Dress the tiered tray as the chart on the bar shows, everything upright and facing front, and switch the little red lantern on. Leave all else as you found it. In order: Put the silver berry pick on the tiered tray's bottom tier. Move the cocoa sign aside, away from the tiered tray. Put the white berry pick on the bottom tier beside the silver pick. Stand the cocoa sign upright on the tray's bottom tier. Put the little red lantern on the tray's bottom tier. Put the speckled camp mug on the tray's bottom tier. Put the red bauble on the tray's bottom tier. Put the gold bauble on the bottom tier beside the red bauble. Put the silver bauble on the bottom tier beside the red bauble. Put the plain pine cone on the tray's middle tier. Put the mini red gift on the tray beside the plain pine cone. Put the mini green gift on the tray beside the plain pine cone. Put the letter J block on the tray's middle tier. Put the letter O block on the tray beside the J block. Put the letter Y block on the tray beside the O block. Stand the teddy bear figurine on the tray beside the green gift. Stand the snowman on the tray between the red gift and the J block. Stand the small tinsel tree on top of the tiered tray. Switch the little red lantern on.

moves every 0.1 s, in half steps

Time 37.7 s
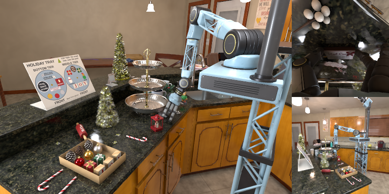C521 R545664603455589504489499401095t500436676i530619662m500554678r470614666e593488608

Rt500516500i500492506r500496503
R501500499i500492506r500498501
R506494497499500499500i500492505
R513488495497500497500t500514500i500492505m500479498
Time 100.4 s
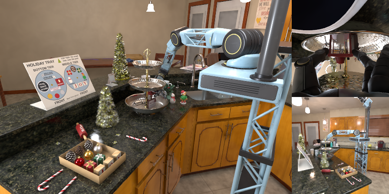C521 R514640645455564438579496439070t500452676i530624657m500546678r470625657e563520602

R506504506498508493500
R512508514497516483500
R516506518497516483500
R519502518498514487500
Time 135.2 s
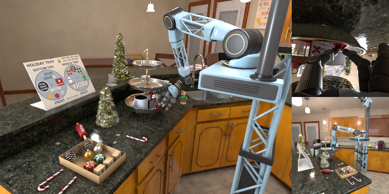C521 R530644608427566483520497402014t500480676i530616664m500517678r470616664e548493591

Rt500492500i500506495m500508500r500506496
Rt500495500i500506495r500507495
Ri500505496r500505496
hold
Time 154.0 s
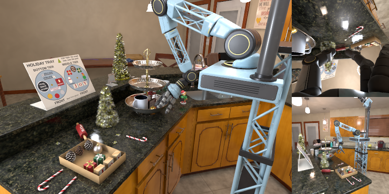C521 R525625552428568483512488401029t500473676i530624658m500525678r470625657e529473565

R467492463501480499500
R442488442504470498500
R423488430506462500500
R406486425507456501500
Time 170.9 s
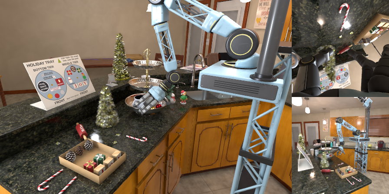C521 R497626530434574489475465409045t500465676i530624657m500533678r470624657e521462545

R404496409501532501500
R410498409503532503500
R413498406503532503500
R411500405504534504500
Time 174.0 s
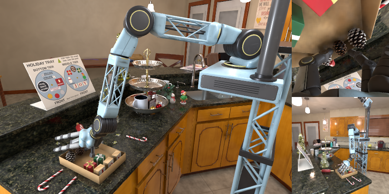C521 R419657472441572538421459455045t500465676i530624657m500533678r470624657e495499468

R496524504
R496516502500498500500
R499510501
R499508501500498500500t500502501m500496500
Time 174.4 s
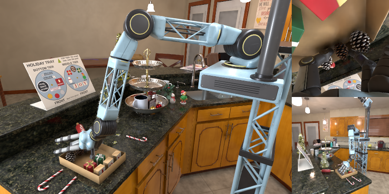C521 R418660472441572537421459454043t500467675i530624657m500533678r470624657e494502468

Rt500505501m500492500
Rt500508501m500489500
Rt500499500m500498499
Rt500501499i500498502m500495497r500499501
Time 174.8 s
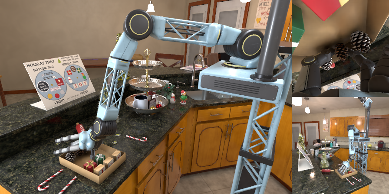C521 R418660472441572537421459453035t500471676i530624657m500529679r470624657e494503468

Rt500503498i500493506m500492496r500495505
Rt500503499i500493506m500492498r500492507
Rt500504500i500492506r500492507
R501498499i500492506m500493499r500492506
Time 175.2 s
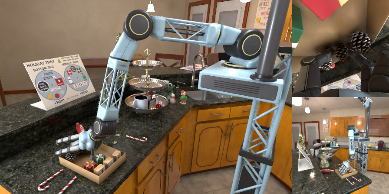C521 R418660472441572537421459454033t500471675i530616664m500527677r470617664e494503468

R506494497499500501500i500492506r500492506
R510484496497502503500t500505499i500492505m500492498r500493505
R513474495496502504500t500504499i500492505m500495499r500494504
R514470494497502503500t500502500i500496503m500498500r500500499
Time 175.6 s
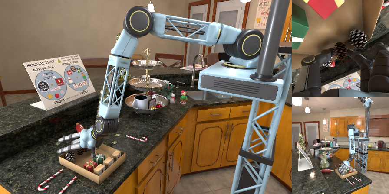C521 R420657471440571536422457455031t500471675i530607670m500526677r470608670e495500469

R514470494499504501500i500498501r500503498
R508476494i500501499r500502498
Rt500503499i500503498m500496499
Rr500501499
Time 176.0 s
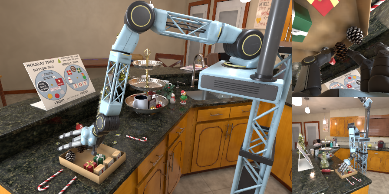C521 R422653470440571537421456456032t500471676i530608670m500526678r470610668e496495468

Ri500503498r500500499
hold
R504486501501504499500
R511462503504512496500
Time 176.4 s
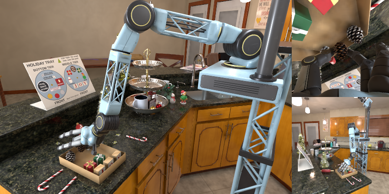C521 R422651471441571539420457458031t500471676i530610668m500526678r470609668e496495468

R516440515507518496500
R519428535510524493500e514444502
R517424566511528491500
R514420590511534491500t500504499i500498501m500494499r500498502
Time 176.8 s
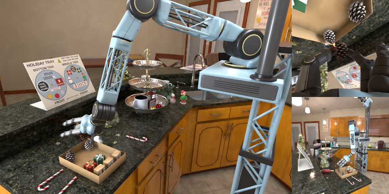C521 R425638478450571550413462467031t500472676i530610668m500526678r470610668e499483468

R515424606510536493500t500505499i500496503r500497502
R516426614507538493500i500493504m500493498r500496503
R519432620506540494500t500506498i500493504m500492498r500493504
R521434623504540496500i500494503r500493504
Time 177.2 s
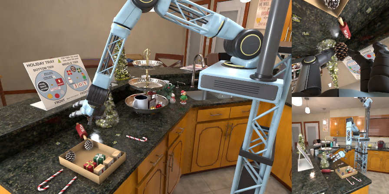C521 R430622504471570565406468492030t500472675i530603672m500526678r470604671e501473479

R528436621504542496500i500494503r500492504
R531434621503542497500i500494503m500491498r500493504
R536436619503544497500
R540438621504544498500
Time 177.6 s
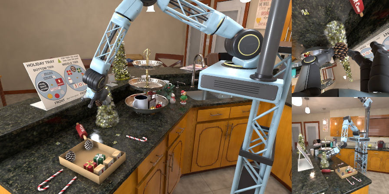C521 R436610525489569572406469516030t500472675i530597675m500526678r470597675e504465493

R541440619503544500500i500498501r500498501e517474560
R540442621501544499500e519478562
R537448618500542497500e516486565
R532458611500540497500e511496563
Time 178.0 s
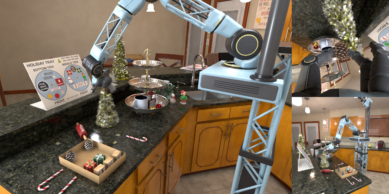C521 R444598549511568572415469543030t500472675i530596676m500526678r470595676e508460506

R527470608500538497500e507508565
R523476613500538494500t500505499m500493498e503522566
R524480622498538493500t500503499i500504498m500495499r500504498e502532574
R527484634497540494500i500508496m500496499r500508496e502540579
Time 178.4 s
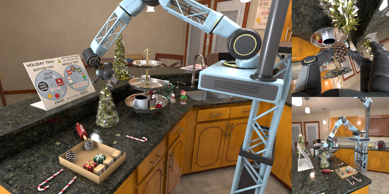C521 R451592575535569564431473567031t500472675i530597675m500526678r470597675e509464520

R535486638498542493500i500510494r500511494e502550582
R543488635497542492500i500509495r500509495e505556582
R553492627498540490500i500507496r500507496e508558579
R564496624501538490500e509560578
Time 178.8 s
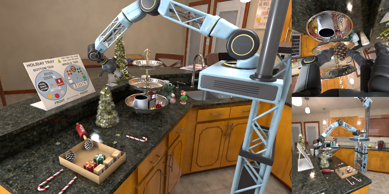C521 R460590602556567549453478585031t500472675i530608669m500526678r470608669e510474537

R572506616501536490500e512560572
R576516606500532489500i500502499r500502499e513562568
R573530592501526490500
R566544582501520493500
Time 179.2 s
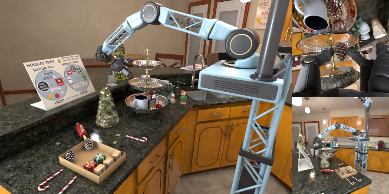C521 R475594623570563535471480594031t500472675i530610668m500526678r470610668e513487552

R557552565500512500500
R546550547499504507500
R537540527499498513500
R530532512498494514500e523462514
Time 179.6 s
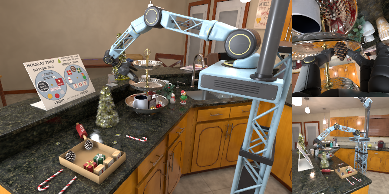C521 R485604631568566532475480595031t500472675i530610668m500526678r470610668e518492561

R518520504498494514500t500504499i500498501m500494498r500498501e516462507
R507510501t500505499i500496502m500493498r500497502
Ri500495503m500492498r500495503
R500500500i500493504m500494499r500494503
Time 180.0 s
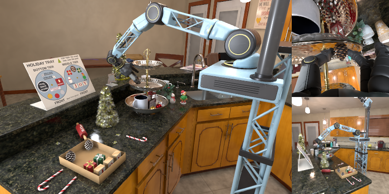C521 R486606632564570533474480594030t500472675i530607670m500526678r470608670e520487562

Rt500503499i500497502m500496499r500497502
Ri500501499r500501499
R500502500i500505497r500504498
R500506500i500505497r500504497
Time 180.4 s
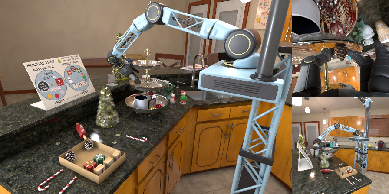C521 R486607632564570533474480594031t500472675i530606670m500526678r470607670e520487562

R500506500
R500504500
R500504500i500502499r500502499
R500500500
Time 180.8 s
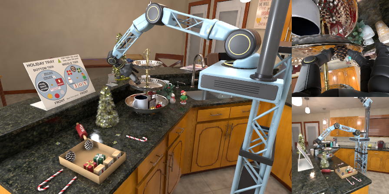C521 R487608632564570533474480594031t500472675i530610669m500527678r470610668e520488562

hold
hold
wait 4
Rt500501500m500498500
Rt500499500m500501500
